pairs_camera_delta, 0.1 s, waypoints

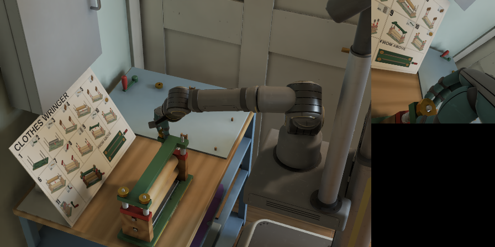R -67 24 1604, 0 76 65, -38 -60 70, 23, tips 11 20 104, 19 55 105, 4 55 105. Base. Camera 1249, -1 -76 -65

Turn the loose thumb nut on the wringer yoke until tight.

position x=+1 y=+1 z=+1 rotation rx=+0.8 ry=+41.2 rz=+34.9 grip=-15 thumb thumb_x=+3 thumb_y=+14 thumb_z=-3 index index_x=-2 index_y=-9 index_z=-2 middle middle_x=+0 middle_y=-5 middle_z=-2 | base forward=+0 left=-1 turn_left=+0.0
